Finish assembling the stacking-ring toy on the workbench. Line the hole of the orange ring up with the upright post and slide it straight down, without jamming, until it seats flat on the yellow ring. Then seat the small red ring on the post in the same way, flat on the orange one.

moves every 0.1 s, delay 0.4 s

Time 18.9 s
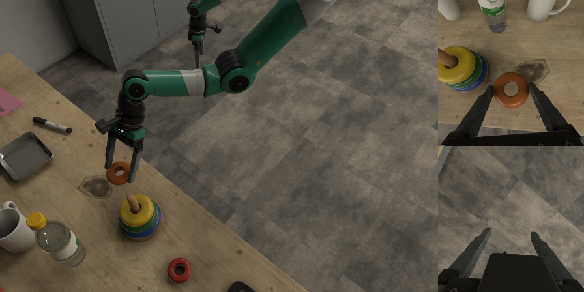C554 R480741538500600500515500599080e522637528 L434687364472585456415500553069e509639406

L528475451500488499500
L528488451499488500500
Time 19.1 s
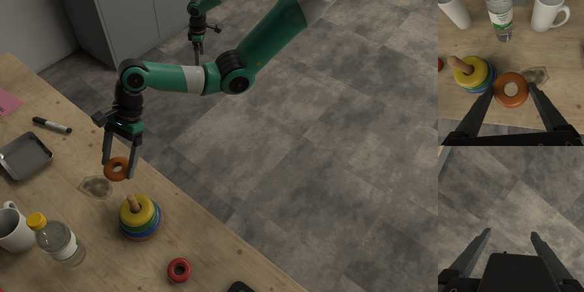C554 R480741538500600500515500599080e522637528 L437677360473585455413499550069e509638404

L523496460499490500500
L517500471499492500500
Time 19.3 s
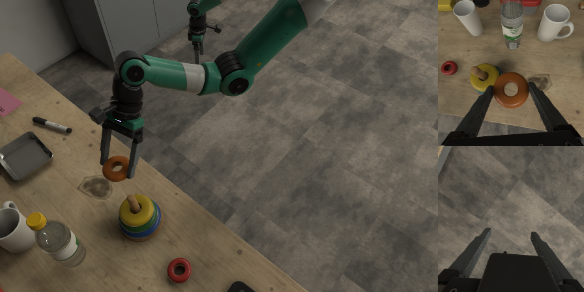C554 R480741538500600500515500599080e522637528 L440670353476585454410499545069e508636401

L509500483
hold
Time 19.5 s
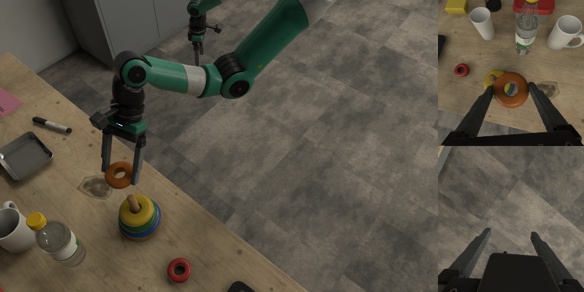C554 R480741538500600500515500599080e522637528 L445667345480585452408500539069e508635397

hold
hold
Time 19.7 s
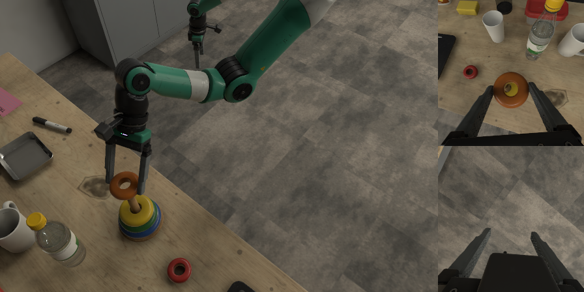C554 R480741538500600500515500599080e522637528 L448667340482585451406500534069e509635395

hold
L500505500
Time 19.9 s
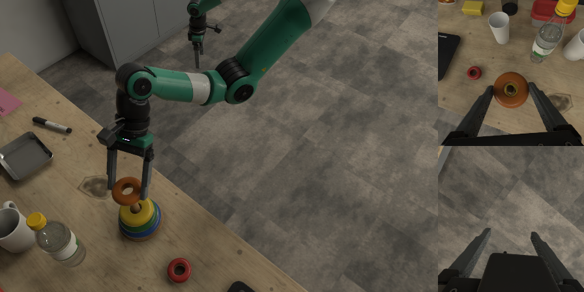C554 R480741538500600500515500599080e522637528 L449667338483585450405500532069e509635394

L501511499
L501519499
L501525500
L500528500
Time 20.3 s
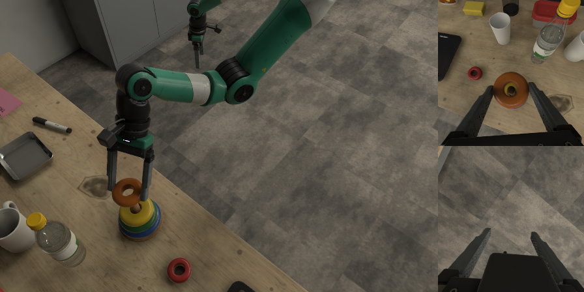C554 R480741538500600500515500599080e522637528 L449667338483585450405500532069e509635394

L500530501
L500528500
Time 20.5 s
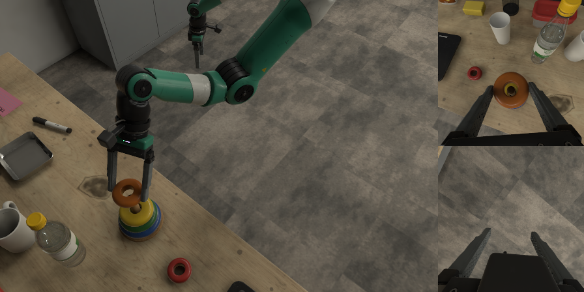C554 R480741538500600500515500599080e522637528 L449669338483585450405500532069e510636394

L500525500
L500519500
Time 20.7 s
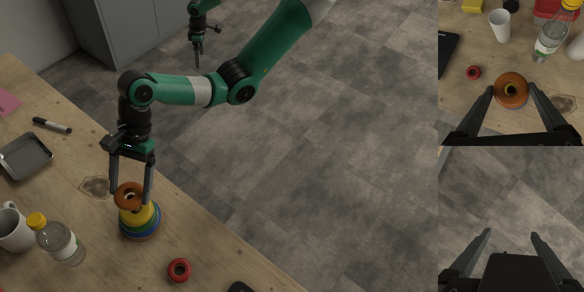C554 R480741538500600500515500599080e522637528 L449673337483585450405500532069e511637395

L500513500500500500514
L500507500
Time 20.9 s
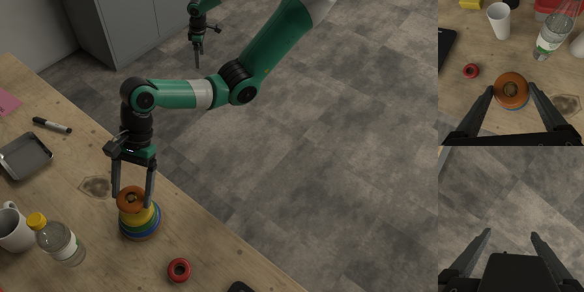C554 R480741538500600500515500599080e522637528 L449678337483585450405500532069e512638395

hold
hold
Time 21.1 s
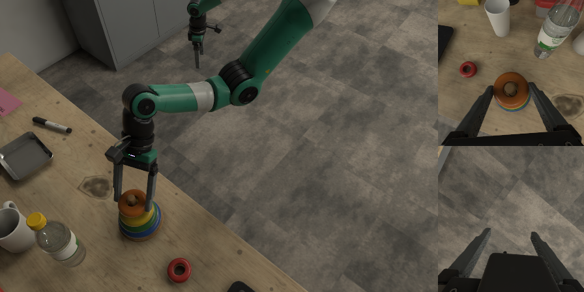C554 R480741538500600500515500599080e522637528 L449682337483585450405500532069e512638395

hold
hold
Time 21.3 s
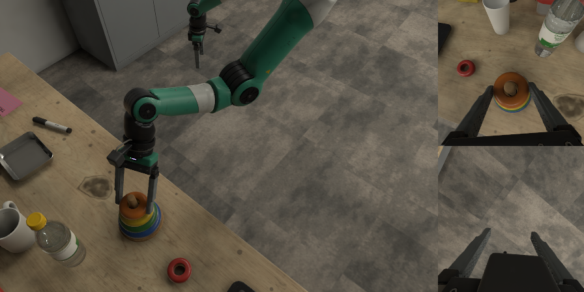C554 R480741538500600500515500599080e522637528 L449684337483585450405500532069e512638395

L500494500
L500486500
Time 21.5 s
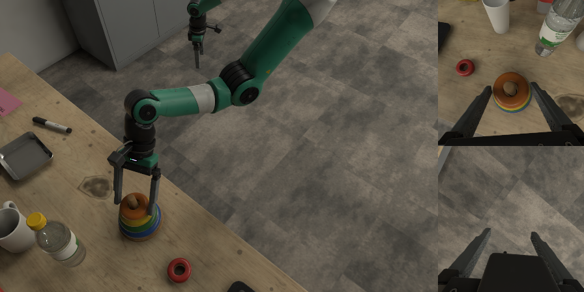C554 R480741538500600500515500599080e522637528 L449684337483585450405500532080e513638395

L500471500
L501459498
L506455492500499500500
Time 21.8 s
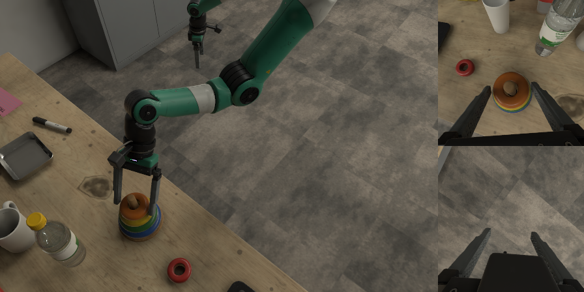C554 R480741538500600500515500599080e522637528 L449684337483585450405500532080e513638395

L513460484500497500500
L524473472499494500500
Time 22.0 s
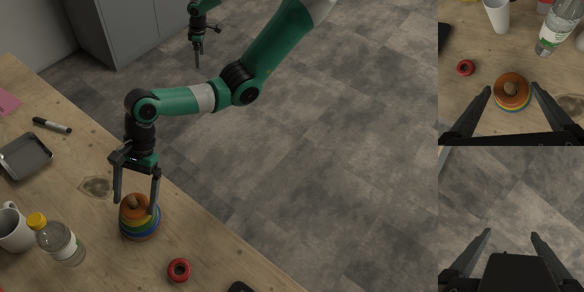C554 R480741538500600500515500599080e522637528 L449682337483585450405500532080e512638395

L533488462499492500500
L539506455498490500500
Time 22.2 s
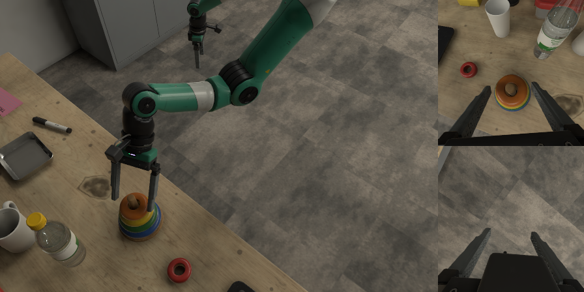C554 R480741538500600500515500599080e522637528 L449675337483585450405500532080e511637394

L540521453498490500500
L539534454498491500500
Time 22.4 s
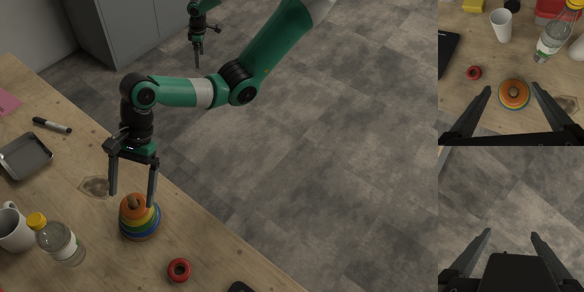C554 R480741538500600500515500599080e522637528 L452668335483585450405500531080e511636392

L536542458498492500500
L532546462498493500500
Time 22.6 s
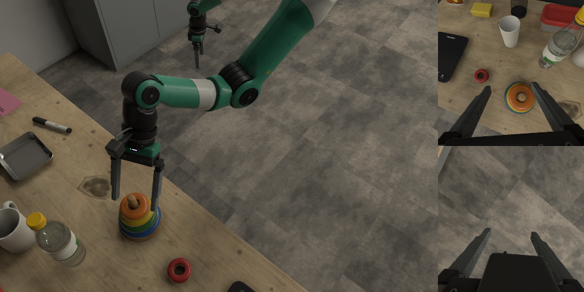C554 R480741538500600500515500599080e522637528 L457667328486585449404500526080e513636389

L528545468498493500500
L521536476498495500500
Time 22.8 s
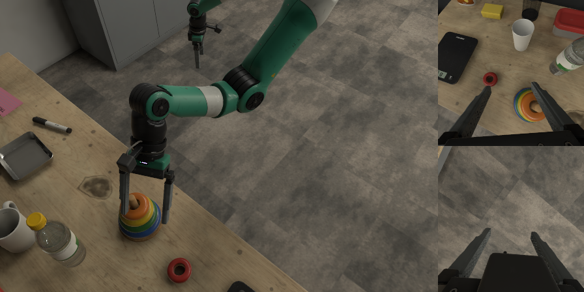C554 R480741538500600500515500599080e522637528 L463670321489584447402500521080e516637387

L515526484498496501500
L508515491
